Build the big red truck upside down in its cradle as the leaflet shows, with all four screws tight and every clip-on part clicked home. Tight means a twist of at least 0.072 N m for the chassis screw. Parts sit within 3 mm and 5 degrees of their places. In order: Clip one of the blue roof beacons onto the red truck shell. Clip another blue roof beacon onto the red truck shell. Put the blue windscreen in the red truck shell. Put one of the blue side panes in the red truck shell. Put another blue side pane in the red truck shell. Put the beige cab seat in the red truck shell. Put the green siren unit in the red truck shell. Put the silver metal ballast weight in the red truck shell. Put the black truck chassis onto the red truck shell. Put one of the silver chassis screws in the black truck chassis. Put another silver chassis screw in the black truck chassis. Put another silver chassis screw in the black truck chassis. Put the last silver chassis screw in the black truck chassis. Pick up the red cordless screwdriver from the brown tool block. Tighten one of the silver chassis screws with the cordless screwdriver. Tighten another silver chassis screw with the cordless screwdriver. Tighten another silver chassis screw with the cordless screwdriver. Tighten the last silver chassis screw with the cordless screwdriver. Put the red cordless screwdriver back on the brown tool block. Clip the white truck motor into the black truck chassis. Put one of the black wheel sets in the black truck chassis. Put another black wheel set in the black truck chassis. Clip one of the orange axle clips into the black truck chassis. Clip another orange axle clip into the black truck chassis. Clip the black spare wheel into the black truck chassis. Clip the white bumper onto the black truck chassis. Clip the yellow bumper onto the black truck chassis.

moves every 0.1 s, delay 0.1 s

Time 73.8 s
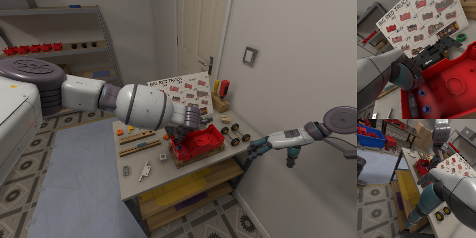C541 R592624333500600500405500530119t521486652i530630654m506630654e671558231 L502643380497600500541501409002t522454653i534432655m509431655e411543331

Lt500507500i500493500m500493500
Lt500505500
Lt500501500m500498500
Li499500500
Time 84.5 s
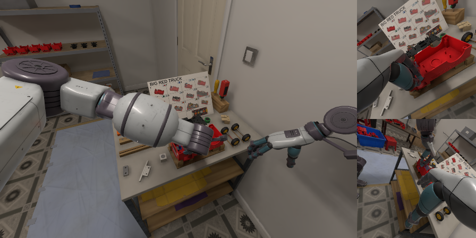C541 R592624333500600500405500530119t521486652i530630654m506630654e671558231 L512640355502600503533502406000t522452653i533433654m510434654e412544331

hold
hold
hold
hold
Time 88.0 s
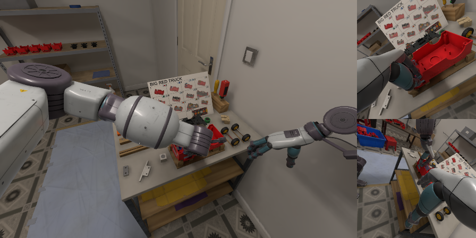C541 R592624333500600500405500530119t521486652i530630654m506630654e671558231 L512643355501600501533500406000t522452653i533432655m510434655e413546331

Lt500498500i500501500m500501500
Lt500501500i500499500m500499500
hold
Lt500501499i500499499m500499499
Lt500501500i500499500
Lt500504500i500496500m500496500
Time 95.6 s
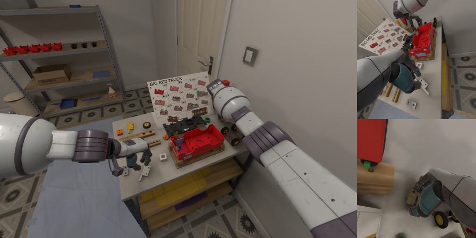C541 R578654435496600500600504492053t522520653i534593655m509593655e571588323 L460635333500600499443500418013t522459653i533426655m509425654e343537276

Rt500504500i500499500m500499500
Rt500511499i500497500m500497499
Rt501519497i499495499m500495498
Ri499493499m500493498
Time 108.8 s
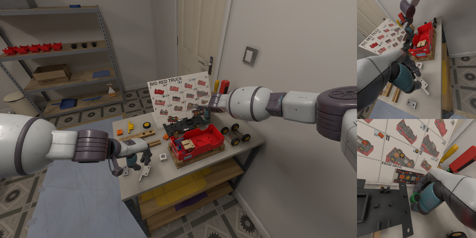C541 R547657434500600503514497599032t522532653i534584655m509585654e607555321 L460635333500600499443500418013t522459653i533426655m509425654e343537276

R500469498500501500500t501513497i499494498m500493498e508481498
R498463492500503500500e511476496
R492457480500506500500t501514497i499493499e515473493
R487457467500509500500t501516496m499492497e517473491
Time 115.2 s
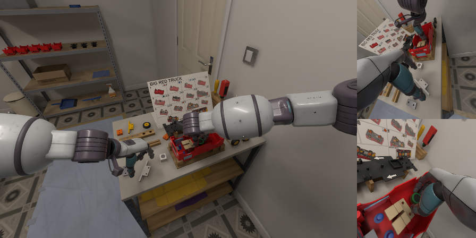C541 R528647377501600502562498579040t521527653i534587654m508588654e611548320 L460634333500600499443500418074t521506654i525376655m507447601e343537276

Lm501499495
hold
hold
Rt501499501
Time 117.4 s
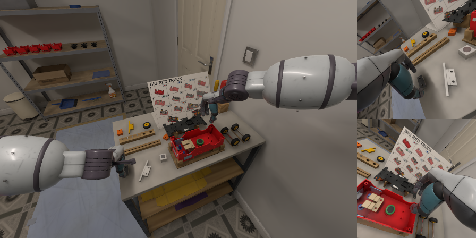C541 R538612389501600501456500590041t521527653i534588654m509589654e637522299 L434653340500600500530500404038t522482653i522401655m509446593e343550276

R508488512500476501500
R508491511499476501500e505519499
R508491512499475501500e505533501
R509492511499475501500e502541504
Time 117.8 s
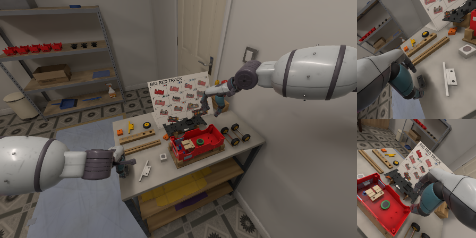C541 R541607394501600501427500569041t521527653i534588654m509589654e638528298 L434653340500600501529500404040t522484653i522400655m509446593e344551276

R510491512499472501500e495538509
R510491513499468500500
R509489514499466500500
R509489514499465500500
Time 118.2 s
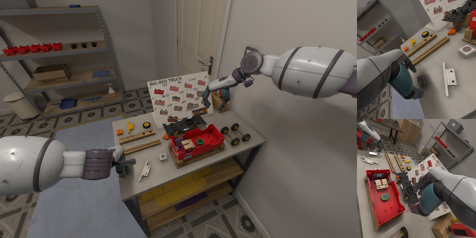C541 R545602399500600501405499532041t521527653i534588654m509589654e634540303 L434653340500600501529501404040t522484653i522400655m509446593e343550276

R510491514499465499500e466507528
R510491515499465499500e459501531
R510490515499465499500e454498533
R510492514499465498500e449497533
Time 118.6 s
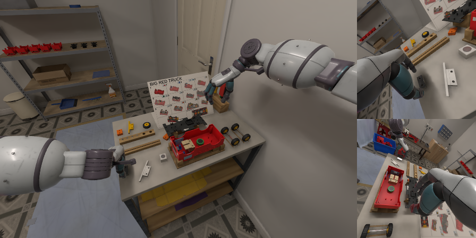C541 R549598405498600501402499482041t521527653i534588654m509589654e619542315 L434653340500600501529501404040t522484653i522400655m509446593e343551276

R509494514499464498500e443492533
R509493515500465498500e439488531
R508499512499470497500
R506501509499476497500
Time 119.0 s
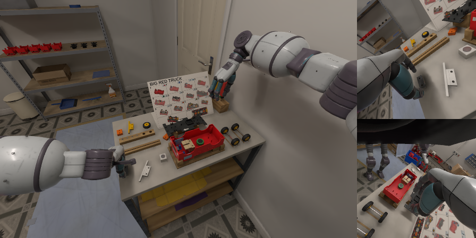C541 R554596411498600501423498436041t521527653i534588654m509589654e597539326 L434653340500600500529500404040t522484653i522400655m509446593e344550276

R504503505499486497500
hold
hold
hold
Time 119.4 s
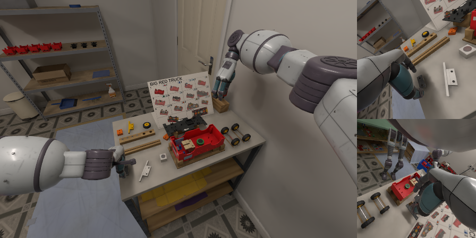C541 R555596413499600499435499424041t521527653i534588654m509589654e588540329 L434653340500600501529500404040t522484653i522400655m509446593e344550276

hold
hold
hold
hold
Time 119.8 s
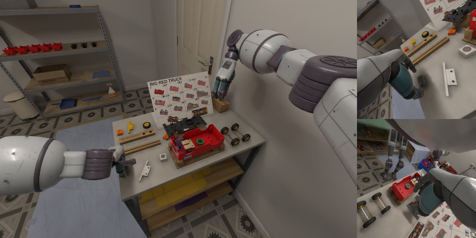C541 R555596413500600499435500424041t521527653i534588654m509589654e588540330 L434653340500600501529500404040t522484653i522400655m509446593e344551276

L500501500
L500503500
L500505500
L500506500
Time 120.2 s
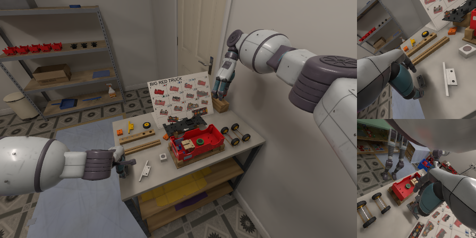C541 R555596413500600499435500424041t521527653i534588654m509589654e588540330 L434654340500600501529500404040t522484653i522400655m509446593e344551276

L500506500
L500506500
L499506500
L499506500
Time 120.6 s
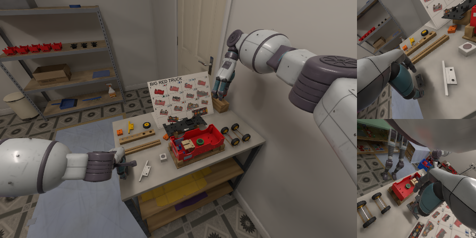C541 R555596413500600499435500424041t521527653i534588654m509589654e588540330 L434657340500600500529500404040t522484653i522400655m509446593e344552277

L500506500
L500505500
L500505500
L500505500
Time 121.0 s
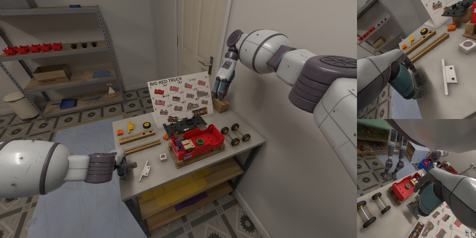C541 R555596413500600499435500424041t521527653i534588654m509589654e588540330 L434659340500600501529500404040t522484653i522400655m509446593e344553277

L500504500
L500504500
L500500500
hold
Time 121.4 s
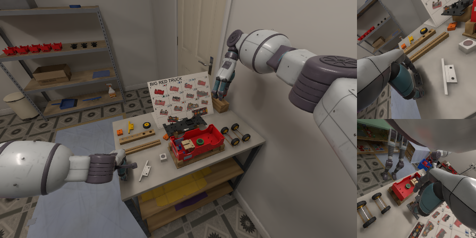C541 R555596413500600499435500424041t521527653i534588654m509589654e588540330 L434660340500600500529500404040t522484653i522400655m509446593e344554277

Lt500501500
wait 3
L500501499
L500502500
L500504500
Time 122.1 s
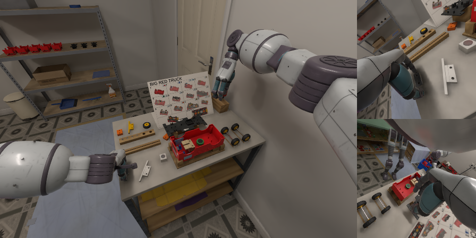C541 R555596413500600499435500424041t521527653i534588654m509589654e588540330 L434660340500600500529500404041t522484653i522400655m509446593e345554277

hold
hold
L499504500
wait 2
Lt500497500i500503500
Lt500495500i500505500
hold
Li500505500
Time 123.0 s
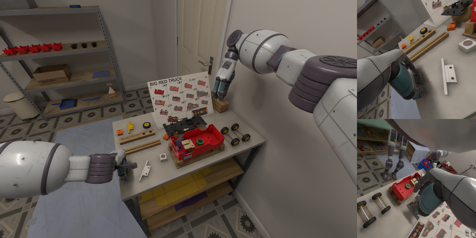C541 R555596413500600499435500424041t521527653i534588654m509589654e588540330 L434660341501600500529500404040t521484653i521401655m509446593e344554277

L499505500i500505500
Lt500495500i500505500
L499504500i500505500
Li501505500
Li501505500
Lt501495500i501506500
Lt500495500
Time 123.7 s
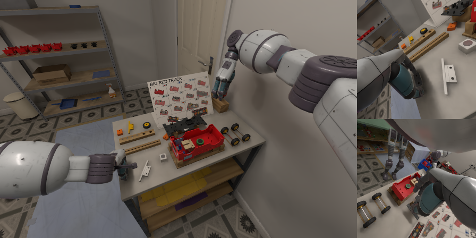C541 R555596413500600499435500424041t521527653i534588654m509589654e588540330 L434660341500600501529500404035t521482653i522407655m509446593e344554277

Li500506500
Lt500495500i500506500
Lt500495500i500506500
Lt500495500i501507500
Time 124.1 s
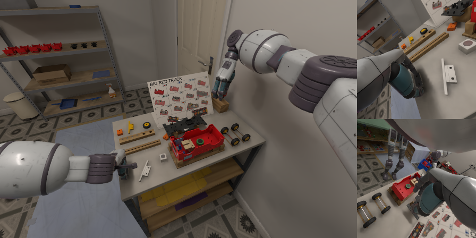C541 R555596413500600499435500424041t521527653i534588654m509589654e588540330 L434660341500600501529501404030t521479653i522411655m509446593e344554277

Lt500495500i500503499
Lt501497500i501506499
Lt501491499i502511498m500500498
Lt501486498i502516497m500501496
Lt501484497i502518496
Lt501483497m500500496
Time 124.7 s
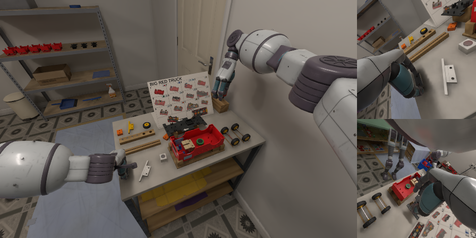C541 R555596413500600499435500424041t521527653i534588654m509589654e588540330 L434660341501600500529500404028t521478653i522413655m509446590e344554277

L499504500m500500496
Lm500500496
hold
Lm500500496
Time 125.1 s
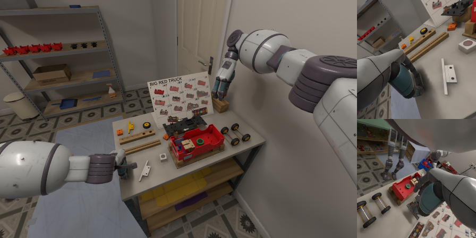C541 R555596413500600499435500424041t521527653i534588654m509589654e588540330 L434660341500600501529500404028t521478653i522413655m509446585e344554277

hold
L499505500m500500496
hold
Lm500499497
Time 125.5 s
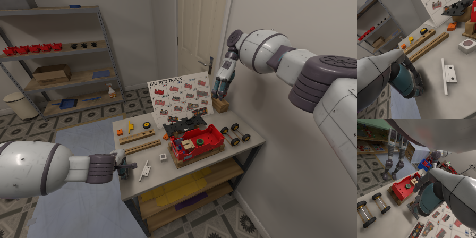C541 R555596413500600500435500424041t521527653i534588654m509589654e588540330 L434660341500600501529500404028t521478653i522413655m509446581e344554277

L499504500
hold
hold
L500494500
L500485500
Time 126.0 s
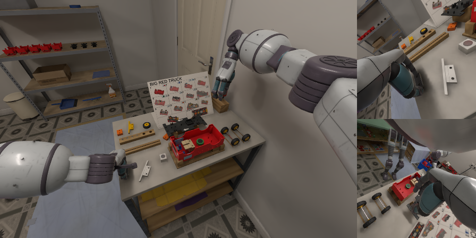C541 R555596413500600499435500424041t521527653i534588654m509589654e588540330 L434659340500600500529500404028t521478653i522413655m509445579e344554277

L503474501
L508466502e499486501
L522463508e509486517
L536465514e521488534
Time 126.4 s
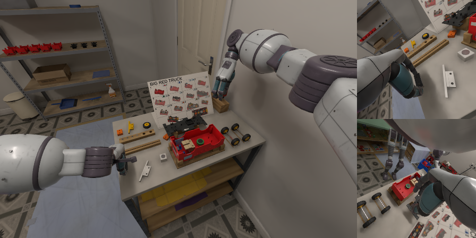C541 R555596413500600499435500424041t521527653i534588654m509589654e588540330 L438646342501600501530501404028t521478653i522413655m509445579e345549278

L548471519500499501500e533492548
L555476522499498501500e540495554
L558480523499498500500e548495555
L559484522500498500500e552496553
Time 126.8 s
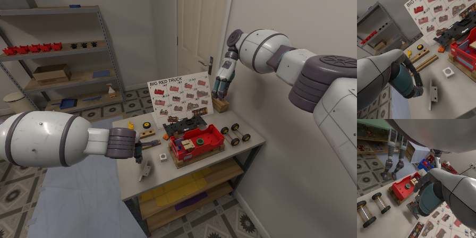C541 R555596413500600499435500424041t521527653i534588654m509589654e588540329 L459636350500600500532500405028t521478653i522413655m509445579e360547299

L559485522e553498548
L560488522500499500500e556499544
L560491523500498500500e557501540
L560492524500498500500e558501535
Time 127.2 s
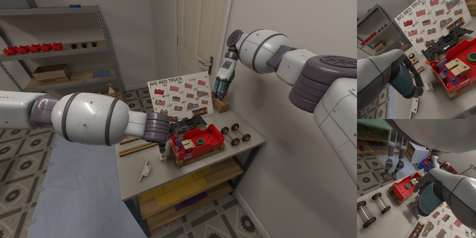C541 R555596413500600500435500424041t521527653i534588654m509589654e588539330 L484630360500600500534501406028t521478653i522413655m509445579e383546318

L560495523e558503531
L560495523500499500500t502483497m500499500e559503527
L560497522500498500500e560505523
L560498523e560505519
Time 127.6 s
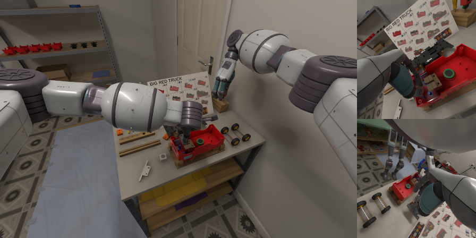C541 R555596413500600499435500424041t521527653i534588654m509589654e588540329 L509629370499600499536500407028t521478653i522413655m509444579e408547330

L560501523501498500500e560506516
L558505522e560508512
L554508521501499499500e555509508
L546511519501499499500e548510504
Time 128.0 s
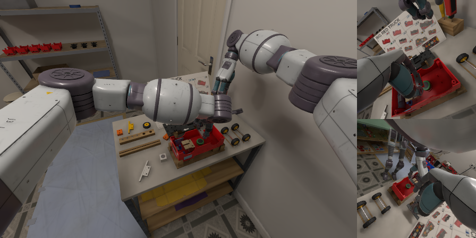C541 R555596413500600500435500424041t521527653i534588654m509589654e588539329 L534630379499600499539500408028t521478653i522413655m509444579e433550335

L530518512e534513502
L516519507e518512500
L504519503e507512499
L500516501e502509499
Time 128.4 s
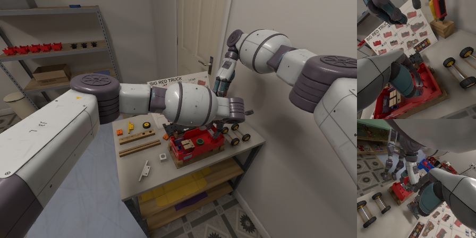C541 R555596413500600499435500424041t521527653i534588654m509589654e588540329 L543638383499600499539500408028t522478653i522413655m509444579e444555335

L498512500
L499510499
L499505501
L500504501
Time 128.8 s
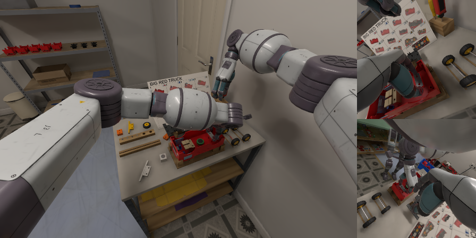C541 R555596413500600499435500424041t521527653i534588654m509589654e588539329 L543642383499600500539500408028t522478653i522413655m509444579e444557335

hold
L500501499
hold
hold
hold
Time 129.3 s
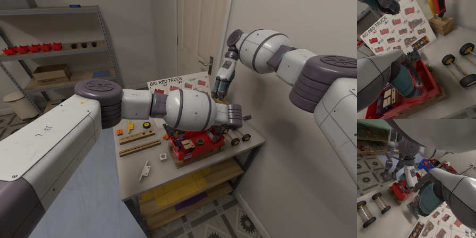C541 R555596413500600499435500424041t521527653i534588654m509589654e588540329 L543642383499600500539500408028t522478653i522413655m509444579e444558335

L499500501500499499500
L498500501500498499500
L498501501
L499504501500499499500
L500506500
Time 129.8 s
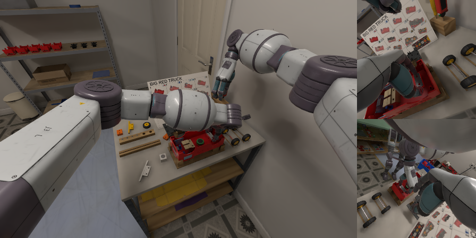C541 R555596413500600499435500424041t521527653i534588654m509589654e588540329 L542643383500600500541500409028t522478653i522413655m509444579e443559335

L500506500
L500505500
L500505500
L500506500
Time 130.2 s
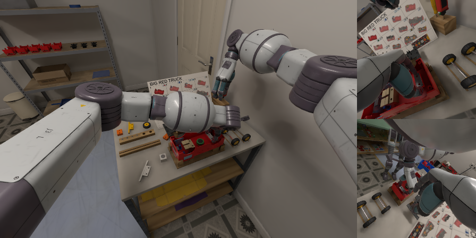C541 R555596413500600499435500424041t521527653i534588654m509589654e588540329 L542645383501600500541499409028t522478653i522413655m509444579e443560335

L500506500
L500506500
L500505499
L500504499
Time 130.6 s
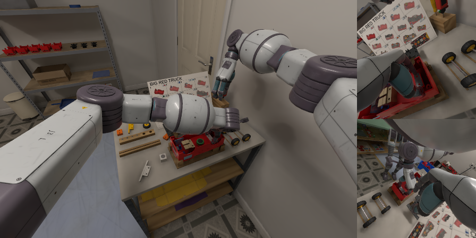C541 R555596413500600499435500424041t521527653i534588654m509589654e588540329 L542648383501600500541499409028t522478653i522413655m509444579e444562334

L500502500
hold
hold
hold
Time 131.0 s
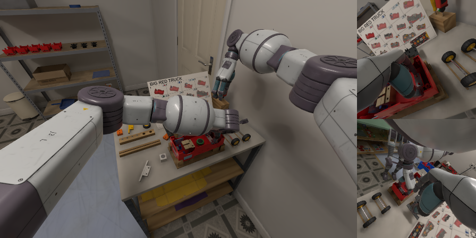C541 R555596413500600499435500424041t521527653i534588654m509589654e588540329 L542649383501600500541499409028t522478653i522413655m509444579e444563334

Lt501492499i501508499
Lt500499500i500501500
Lt500501500i500499500
hold
Lt500501500i500499500
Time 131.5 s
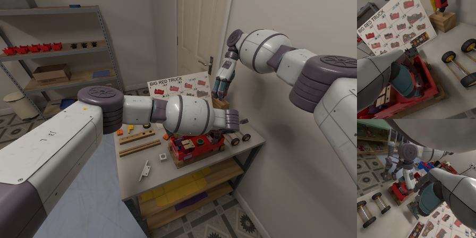C541 R555596413500600499435500424041t521527653i534588654m509589654e588540329 L542649383501600500541500409031t521479653i522411655m509444579e444562334

Lt500501500
Lt500504500i499496500
hold
Lt500502500m500501502
Lt500499500i500497500m500501503
